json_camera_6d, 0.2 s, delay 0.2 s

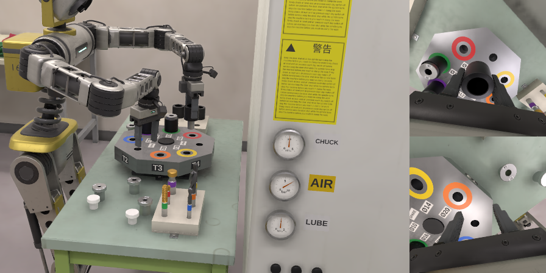R -191 12 1689, -9 91 39, -65 25 -72, 60. L -47 -85 1822, -5 93 36, 34 35 -87, 51. Base. Camera 767, 5 -93 -36
{"right": {"position": [-0.191, 0.012, 1.689], "rotation": [0.755, 0.323, -0.571, -0.649, 0.246, -0.720], "gripper": 0.060}, "left": {"position": [-0.047, -0.085, 1.822], "rotation": [0.939, -0.084, 0.334, 0.341, 0.355, -0.870], "gripper": 0.051}, "base": [0.000, 0.000, 0.000]}

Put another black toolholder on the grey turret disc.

{"right": {"position": [-0.215, 0.079, 1.627], "rotation": [0.762, 0.272, -0.587, -0.645, 0.245, -0.724], "gripper": 0.060}, "left": {"position": [-0.055, -0.044, 1.742], "rotation": [0.939, -0.083, 0.334, 0.341, 0.351, -0.872], "gripper": 0.041}, "base": [0.000, 0.000, 0.000]}
